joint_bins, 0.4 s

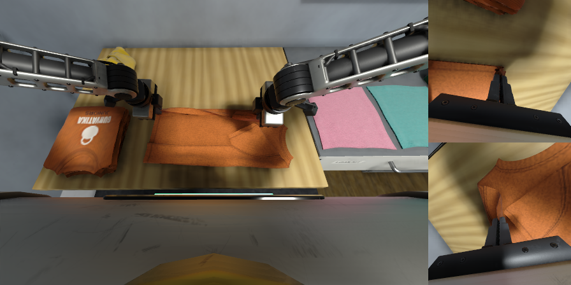R joints 100 39 -127 125 55 -63 11, 398 -152 925, 36 -1 -93, -93 4 -36, 3. L joints 94 47 -125 114 53 -53 -10, 448 203 890, 37 -1 -93, 93 -4 37, 4. Torso joints 478. Base. Head 0 64. Camera 102 0 1330, 44 0 -90, 0 -100 0

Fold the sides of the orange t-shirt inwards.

101 132 129 158 76 97 164 7 115 137 127 146 77 121 160 7 128 128 128 128 128 128
